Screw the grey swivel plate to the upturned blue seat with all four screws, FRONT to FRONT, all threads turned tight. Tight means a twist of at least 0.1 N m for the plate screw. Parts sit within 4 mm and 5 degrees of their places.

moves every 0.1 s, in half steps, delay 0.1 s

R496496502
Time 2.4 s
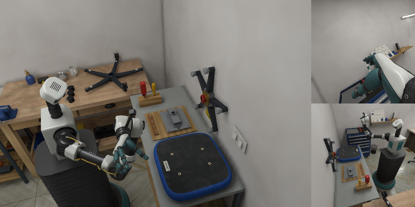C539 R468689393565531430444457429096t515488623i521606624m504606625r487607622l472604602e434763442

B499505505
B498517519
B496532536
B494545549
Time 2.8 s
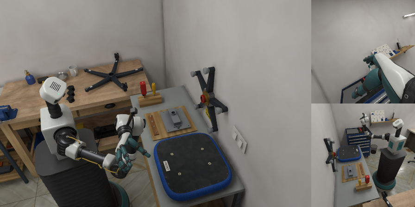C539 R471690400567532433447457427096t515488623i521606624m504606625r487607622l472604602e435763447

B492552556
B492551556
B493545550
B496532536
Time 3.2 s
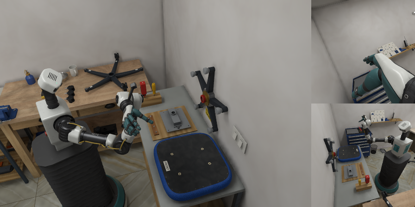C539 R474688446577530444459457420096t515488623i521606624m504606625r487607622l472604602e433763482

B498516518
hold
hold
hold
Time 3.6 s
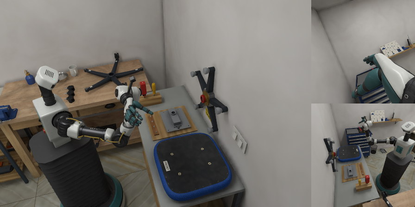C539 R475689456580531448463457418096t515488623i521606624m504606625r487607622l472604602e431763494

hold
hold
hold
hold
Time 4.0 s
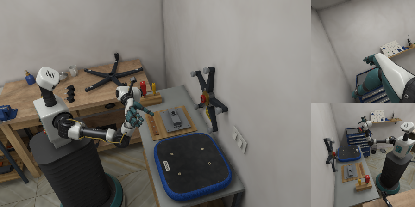C539 R475689456580531448463457418096t515488623i521606624m504606625r487607622l472604602e431763495

hold
hold
hold
R517506512499494507500
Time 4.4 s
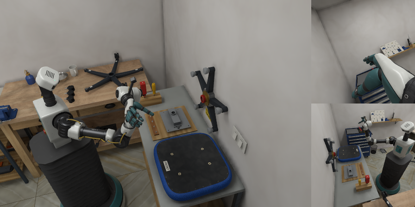C539 R475689455580531448463457418096t515488623i521606624m504606625r487607622l472604602e431763495

R543520524496484515500
R568536538494474523500
R585548550494468529500
R589554559493464532500
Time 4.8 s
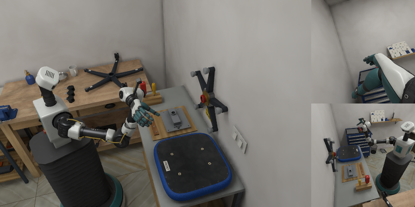C539 R486696462581540458480451415096t515488623i521606624m504606625r487607622l472604602e431765496

R583556564493462530500
R576560570493462528500
R572562570495462527500
R567566574495462527500
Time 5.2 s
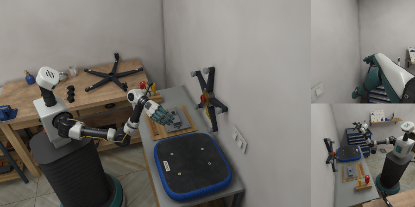C539 R504709476579556477514446417096t515488623i521606624m504606625r487607622l472604602e431768502

R562568577494462525500
R557572581494462523500
R551572582495462522500
R546576585497460521500
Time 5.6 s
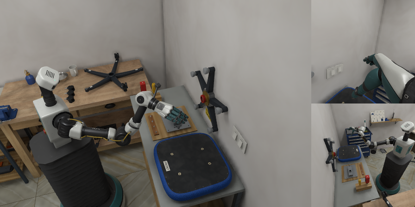C539 R518725493571570495546449427096t515488623i521606624m504606625r487607622l472604602e430772506

R538576586497460521500
R531578587499462521500
R526576590500462518500
R521578592500462518500
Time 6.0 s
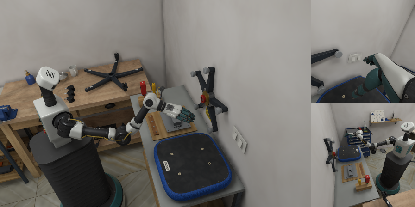C539 R526743512558580513571457445096t515488623i521606624m504606625r487607622l472604602e428776511

R515580595502462517500
R508578594503462516500
R504578594503462514500
R496576593504462513500
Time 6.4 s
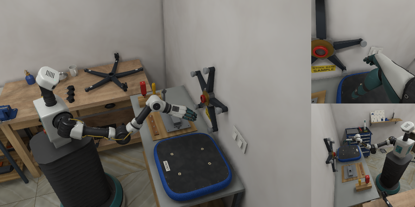C539 R529761532542586528589467467096t515488623i521606624m504606625r487607622l472604602e427779516

R490576594507464514500
R485576596509464514500
R479576597508464512500
R473572595510464511500
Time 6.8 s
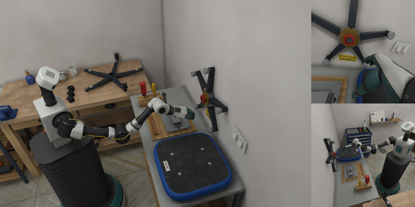C539 R526778552524588540597478491096t515488623i521606624m504606625r487607622l472604602e424783520

R469570595512464512500
R465568593512466512500
R461562588513470509500
R464546569512476507500
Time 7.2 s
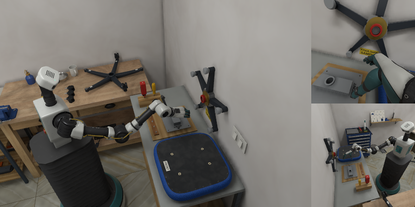C539 R520793573505586551598486514096t515488623i521606624m504606625r487607622l472604602e422787525

R474530546509484505500
R485512523504492503500
hold
hold
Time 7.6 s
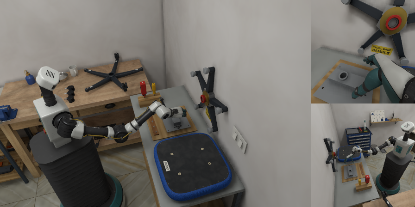C539 R515799582497583556596488524096t515488623i521606624m504606625r487607622l472604602e420789527

R497496499
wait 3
R496492500
R494492501
hold
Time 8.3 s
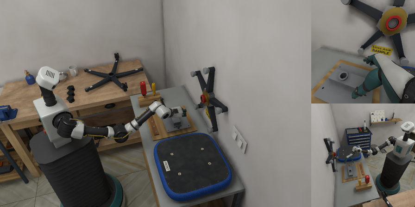C539 R515799581497583556596488523096t515488623i521606624m504606625r487607622l472604602e420789527

hold
hold
R494518516t500505501i500495501m500495500r500495500l500497502
R490542534
R488562548t500505501i500493501m500495500r500495500l500497502
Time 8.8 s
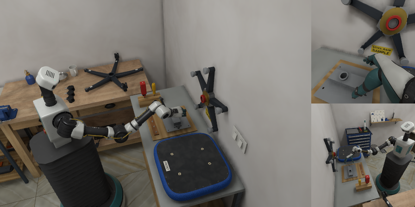C539 R515800582497583556596488523096t515489623i521604625m504605625r488605622l472604603e419789528

R488568553t500506500i500494500m500495500r500495500l500496502
R489564550t500506500m500495500r500495500
R491552540t500505500i500496500m500495500r500495500l500497501
R494538529t500505500i500495500m500495500r500495500
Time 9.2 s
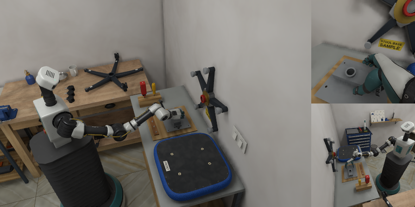C539 R513814593497583555596488524084t515498624i521595625m504598625r488598622l472599605e416792534

R496528520t500506500i500495500m500495500r500495500
R497514512t500506500i500496500m500495500r500495500l501491503
Rt500505500i500495500m500495500r500495500l501485504
R496496500t500505500i500495500m500495500r500495500
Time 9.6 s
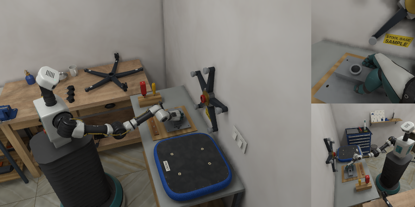C539 R513821597497583556596488524072t515504624i521590625m504592625r488592622l472595606e415791537

Rt500505500i500495500m500495500r500495500l500493501
Rt500505500i500495500m500495500r500495500l500496500
R498494501502498499500t500504500i500495500m500495500r500495500l500497500
Rt500504500i500495500m500495500r500495500l500496500
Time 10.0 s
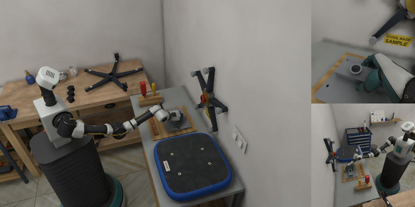C539 R512822597497583556596488523059t515510624i521583625m504585625r488585622l473581610e415791537

Rt500504500i500495500m500495500r500495500l500496500
Rt500499500i500495500m500495500r500495500
Rt500499500i501500500m500495500r500495500l500497500
R496496500m500495500r500495500l500501500
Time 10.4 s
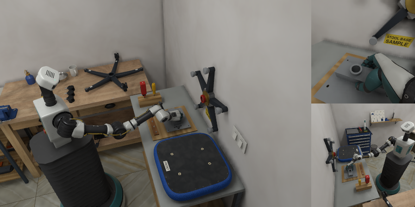C539 R513821598497583556596487524052t515511624i521579626m504579625r488579622l473577609e415791537

Ri500501500m500498500r500495500
Rt501517498i499491499m500497499r500498500l500501500
Rt502532494i499483497m500493498r500496499
Rt503543488i499478495m500489497r500494499l500499500
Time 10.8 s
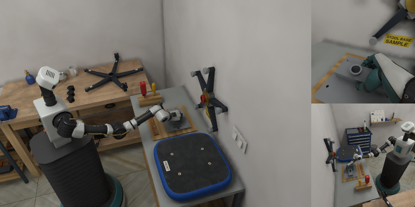C539 R513821598497583556596487524050t515512624i521577625m504577625r488576622l473578609e415791537

Rt503541488
Rt503542487i500476494m500486496l500499500
R497486499l500499500
R497468499500502500500
R500444482500508500500l500499500
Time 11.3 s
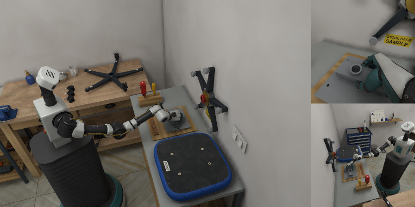C539 R512821597496583556596488524048t516514624i521577625m504576625r487576622l473577609e415791537

R505416455501520497500
R509402422501532497500
R509416400501540497500
R514432388501546497500
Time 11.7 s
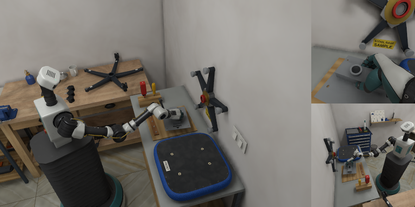C539 R514808587505583556599488508048t514513624i521576625m503576625r487576622l473576609e414795533

R517446385500548500500
R517452385500550500500
R517458385499550498500
R516464383499550498500
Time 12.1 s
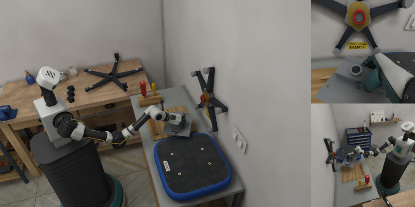C539 R519800563524583551596488474048t514513624i521576625m503576625r487576622l473576609e414799524

R516466383499550498500
R516470383499550498500
R517474380499552498500
R516480383500550500500
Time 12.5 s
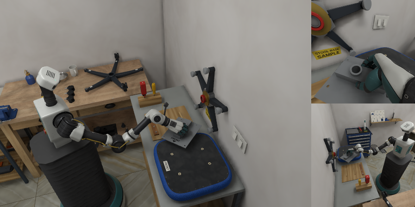C539 R524796538541583538580488441048t514513624i521576625m503576625r487576622l473576609e415799516

R516484383498552501500
R516490383498552501500
R516496383499552498500
R517504385499550498500t505543487m501487497r501493498l499499500
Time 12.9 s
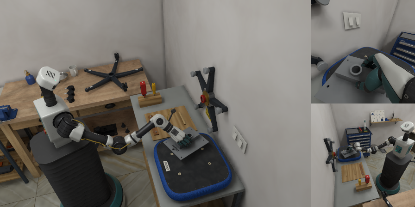C539 R529796512552583521553488416048t514513624i521576625m503576625r487576622l473576609e419796510

R515518395500546500500
R511526417498536501500
R502530450498522501500
R497520481499510498500t505543486r500494499l500498500
